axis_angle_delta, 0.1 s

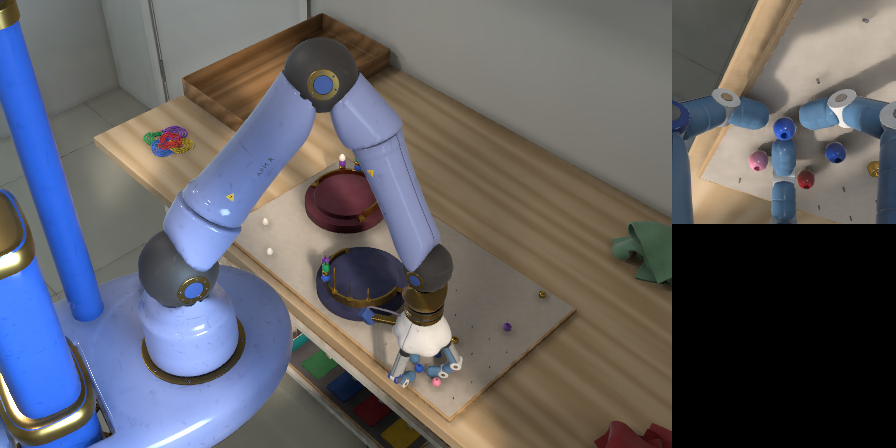R 381 -156 9, 1 0 -100, 97 25 1, 24, tips 0 -20 132, 17 10 132, -17 10 132. Base. Camera -158 -833 1141, 36 64 -68, 86 -50 -1

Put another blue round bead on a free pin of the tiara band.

position: 0.0 0.0 -0.1; gripper: 1.7; thumb: 0.0 0.4 0.1; index: -0.4 -0.2 0.1; middle: 0.4 -0.2 0.1
